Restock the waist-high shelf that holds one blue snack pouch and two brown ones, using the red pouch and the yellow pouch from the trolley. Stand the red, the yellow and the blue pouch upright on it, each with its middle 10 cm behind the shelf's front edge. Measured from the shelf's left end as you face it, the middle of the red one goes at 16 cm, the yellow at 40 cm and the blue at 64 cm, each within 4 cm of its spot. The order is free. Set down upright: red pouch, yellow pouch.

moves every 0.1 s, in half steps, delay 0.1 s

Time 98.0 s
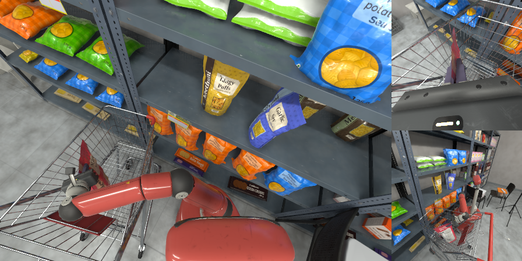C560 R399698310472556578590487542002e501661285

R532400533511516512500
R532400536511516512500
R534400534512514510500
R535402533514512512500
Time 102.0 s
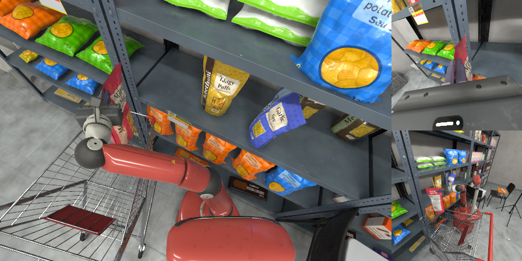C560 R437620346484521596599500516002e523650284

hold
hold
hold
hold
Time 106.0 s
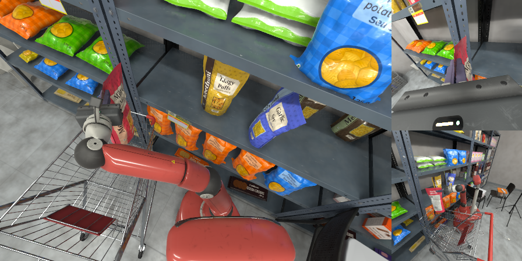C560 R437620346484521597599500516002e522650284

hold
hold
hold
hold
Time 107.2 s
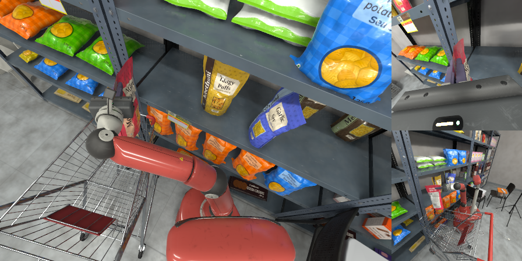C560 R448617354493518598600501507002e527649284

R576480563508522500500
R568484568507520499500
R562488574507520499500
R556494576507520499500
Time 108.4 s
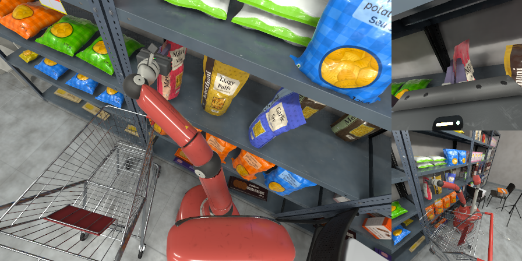C560 R484613402535505593593501464002e524653301

R515524522504506499500e505502509
R500522494
R492516483
R487514480
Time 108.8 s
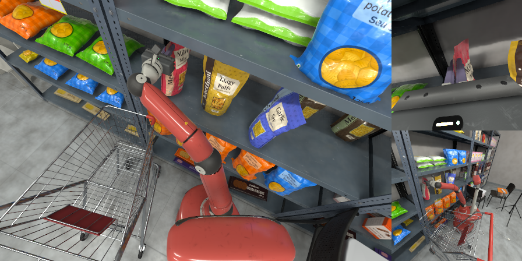C560 R486618406539503592592501461002e525654304

R483512478
R483510478
R485510478
R490510483
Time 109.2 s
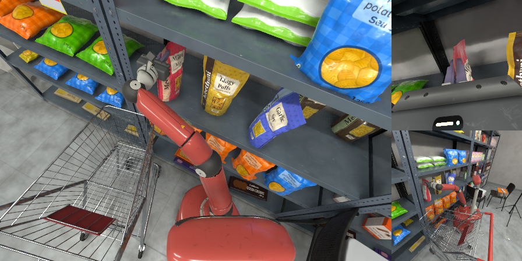C560 R481621402539503592592501461002e524653301

R492506485
R495504491
R497502494
hold
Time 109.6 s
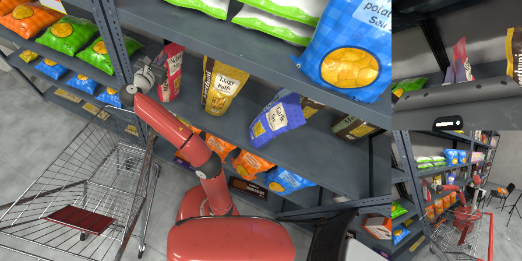C560 R479623399539503592592501461002e524653300

hold
hold
R503498497
hold
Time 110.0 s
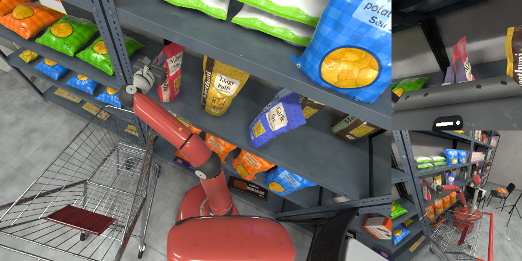C560 R479623399539503592592501461002e524653300

hold
hold
hold
hold
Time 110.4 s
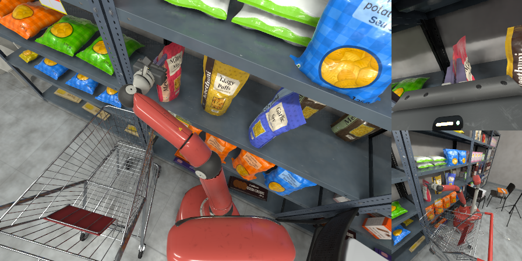C560 R479623399539503592592501461002e524653300

hold
hold
hold
hold
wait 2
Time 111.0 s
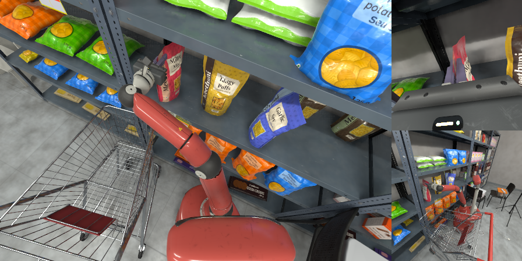C560 R479623399539503592592501461002e524653300

hold
hold
hold
hold
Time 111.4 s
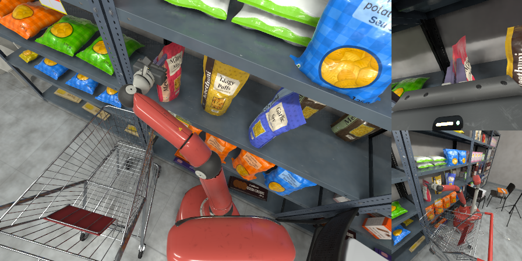C560 R479623399539503592592501461002e524653300

hold
hold
hold
hold
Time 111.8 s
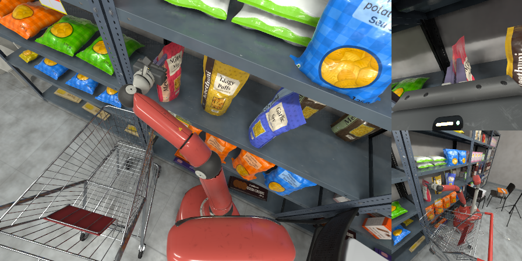C560 R479623399539503592592501460002e524653300

R504498499500500500500
R504498499500500500510
R500498500
R497500500500500500533
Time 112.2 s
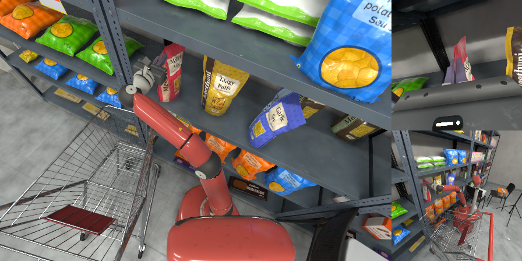C560 R479623399540503592592500460002e524653300

R496502501
R496500501500500500531
R496500498
R494500497500500500531
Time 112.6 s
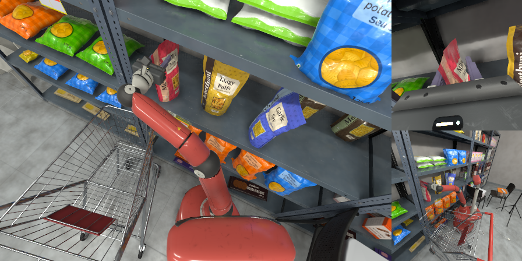C560 R478623399540503592592500460049e523654301

hold
R497498497500500500521
hold
R500498497
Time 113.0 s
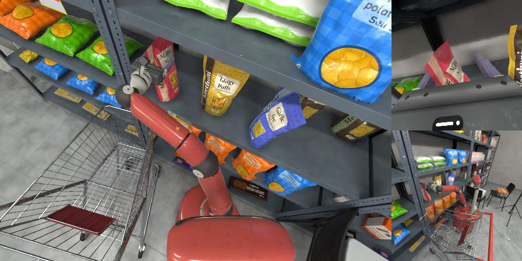C560 R477624399540503592592500460092e522654301

R501498499
hold
hold
hold
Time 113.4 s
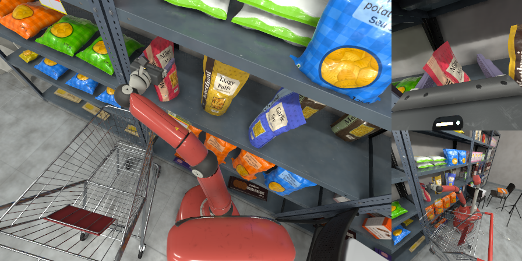C560 R476624399540503592592500460092e521655301

hold
hold
R500498500
R499498501500500500492
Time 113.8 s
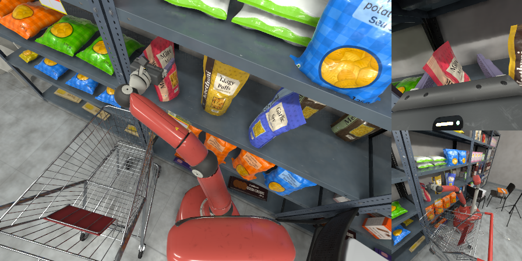C560 R476624399540503592592500460092e521655301

R497500506
R495500507501500501480
R494500508
R494498508500500500477
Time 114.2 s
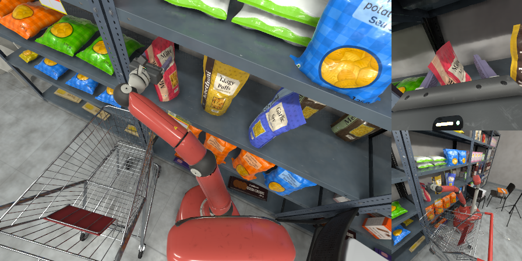C560 R475624400540503592592500460070e520656303

R494498508
R494500505500500500477
R496500504
R498498504
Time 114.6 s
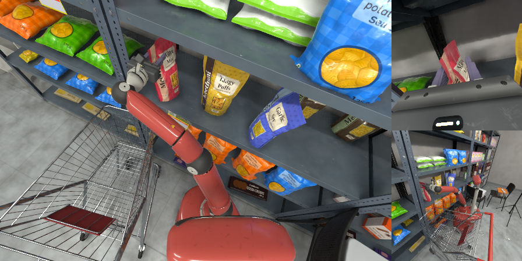C560 R473624402540503592592500460033e517658305

hold
R501498499
hold
R503498497500500500472
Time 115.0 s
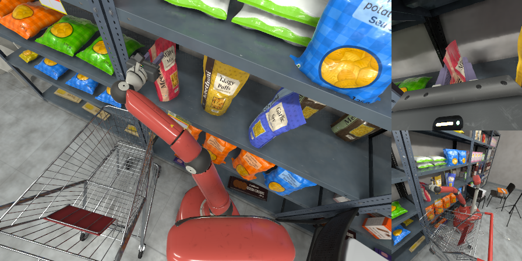C560 R472624403540503592592500460028e516658305

hold
hold
hold
hold
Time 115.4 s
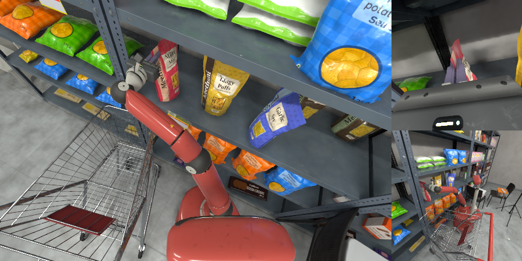C560 R472624403540503592592500460002e516658305

hold
R505498493500502500500
R506496483500506500500
R513494472500512500500
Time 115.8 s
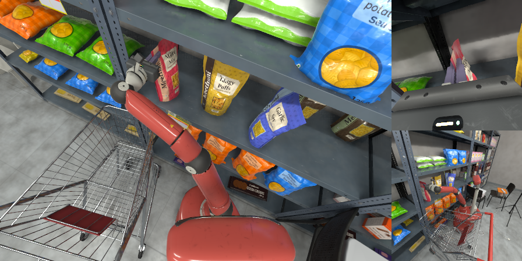C560 R472624402540503591592500460002e516658305

R520496463500518500500
R527498459500522500500
R533500459500522500500
R537502464499522501500
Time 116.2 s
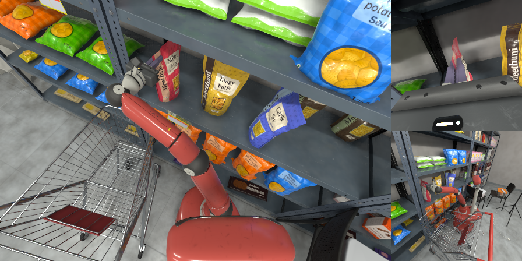C560 R476623395550503586586500450002e514658304

R538502468500522503500
R529502476501518501518
R518500487
R511500498500502500515
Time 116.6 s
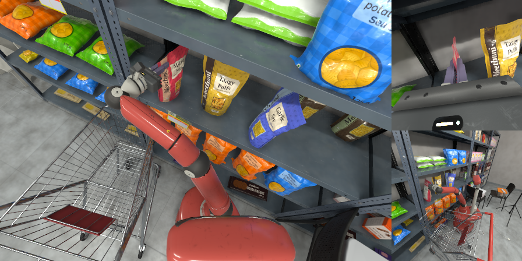C560 R482624389562503578578501438011e515658302

R517500506
R521500514
R525500518
R522502518
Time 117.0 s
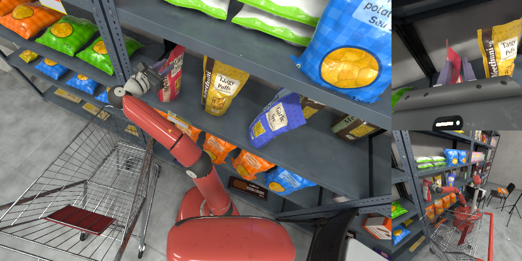C560 R485624390563503578578501437026e517657302

R519500512
R512498508
R508498503
hold
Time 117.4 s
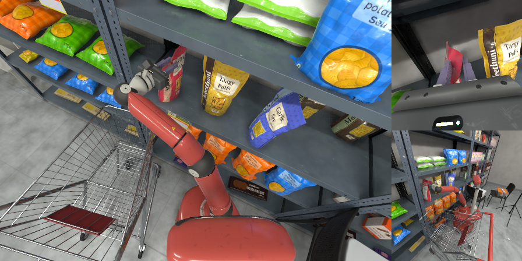C560 R489625393563503578578501437026e519656302

hold
hold
hold
hold
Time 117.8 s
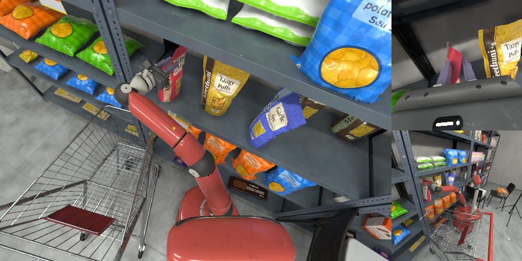C560 R489625393563503578578501437026e519656302

hold
hold
hold
R500498500
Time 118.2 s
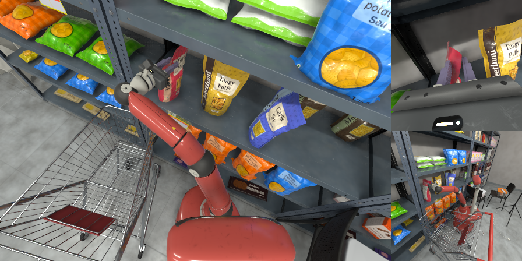C560 R489625393563503578578501437026e519656302

R499500501497502500493
R497500503
R498498504
hold
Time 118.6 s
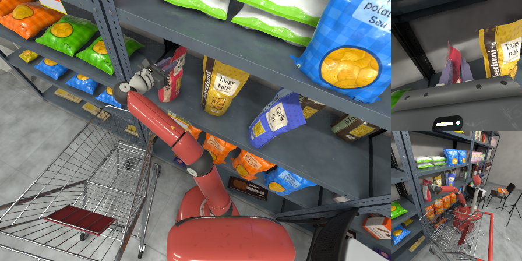C560 R488625394564504577577500436019e517657303

hold
hold
R503498497500500500491
R501498499500500500491
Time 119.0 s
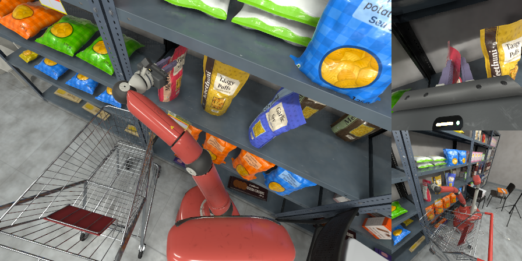C560 R488625394564504577577500436019e517657304

R501498499500500500492
R504500499500500500495
R504500499
hold
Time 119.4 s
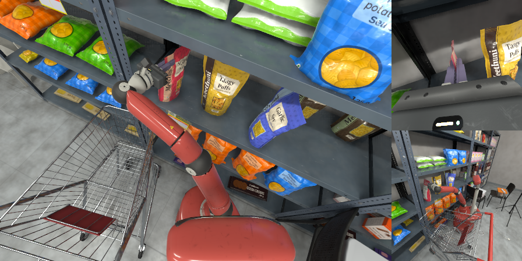C560 R487625394564504577577500436002e517657304

hold
hold
hold
hold
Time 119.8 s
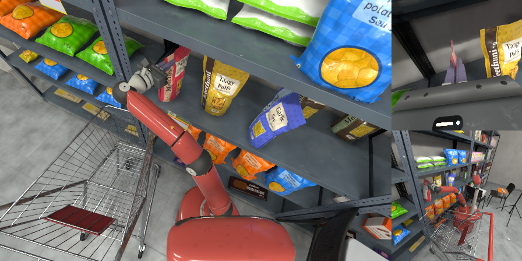C560 R488625394564504577577500436002e517657304

hold
hold
hold
hold
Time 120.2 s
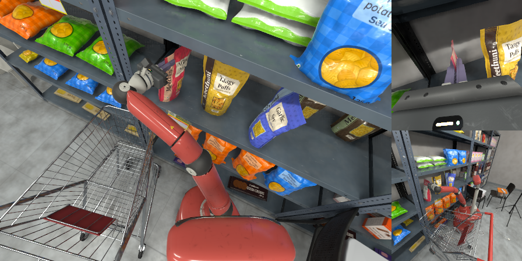C560 R488625394564504577577500436002e517657304

hold
hold
hold
hold
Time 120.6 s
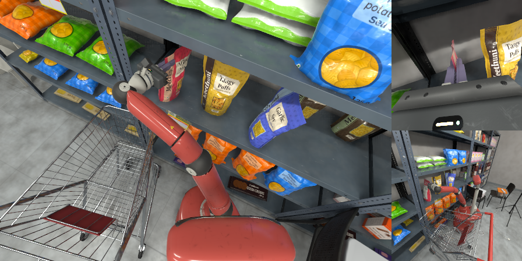C560 R488625394564504577577500436002e517657304

hold
hold
hold
hold
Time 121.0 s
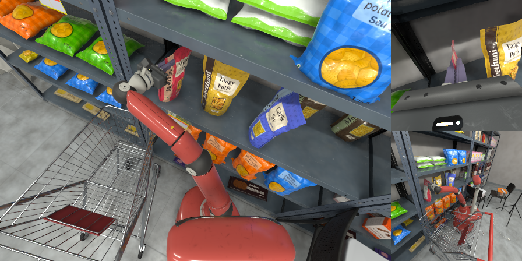C560 R488625394564504577577500436002e517657304

hold
hold
hold
hold
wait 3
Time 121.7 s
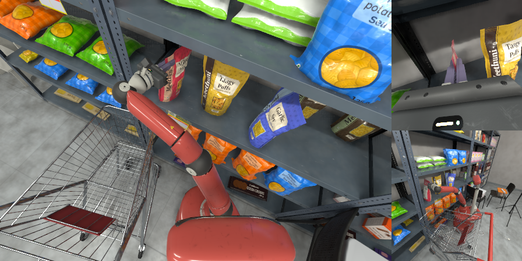C560 R488625394564504577577500436002e517657304

hold
hold
hold
hold
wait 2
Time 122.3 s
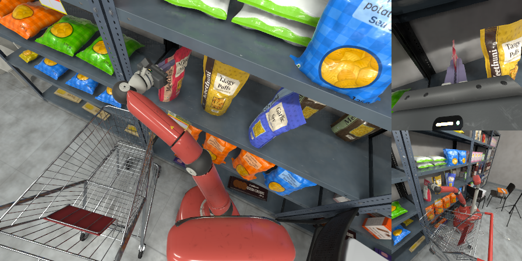C560 R488625394564504577577500436002e517657304

hold
hold
hold
hold
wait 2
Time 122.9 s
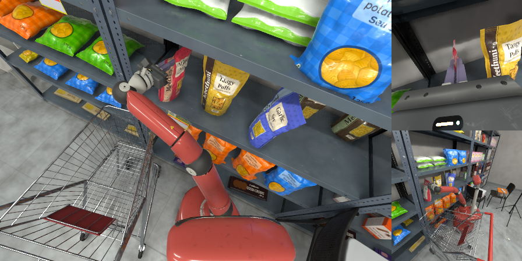C560 R488625394564504577577500436002e517657304

hold
hold
hold
hold
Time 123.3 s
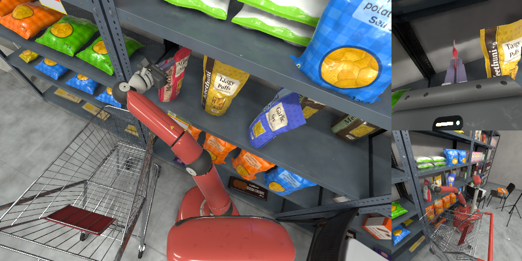C560 R488625394564504577577500436002e517657304

hold
hold
hold
hold
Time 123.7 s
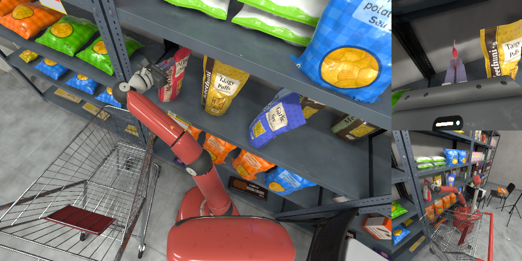C560 R488625394564504577577500436002e517657304

hold
R504498496
R505500490
R508502482
R510504475
R511506471
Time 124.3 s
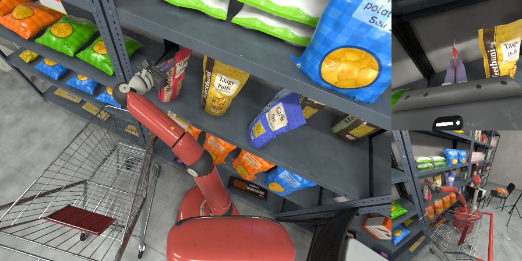C560 R488625393563504577577500436002e518656302

R511506471
R511506474
R508504479
R505502487
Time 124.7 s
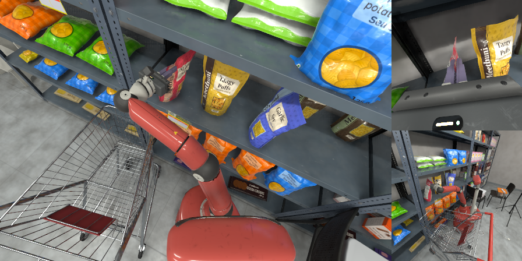C560 R490627387563504577577500437002e523653297

R503500494
hold
hold
hold
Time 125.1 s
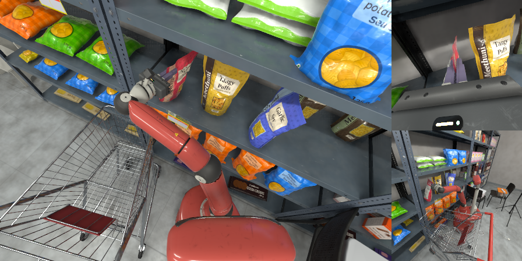C560 R490627385563504577577500436002e524652296

hold
hold
hold
hold
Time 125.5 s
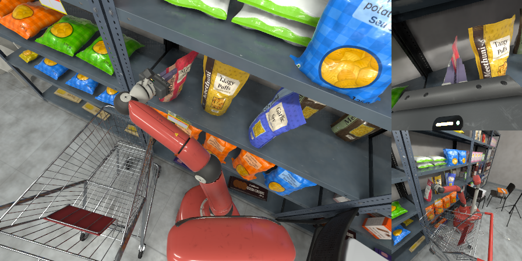C560 R490627385564504577577500436002e524652296

hold
hold
hold
hold
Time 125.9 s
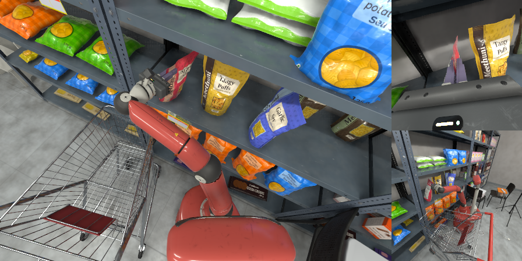C560 R490627385564504577577500436002e524652296

hold
hold
hold
hold
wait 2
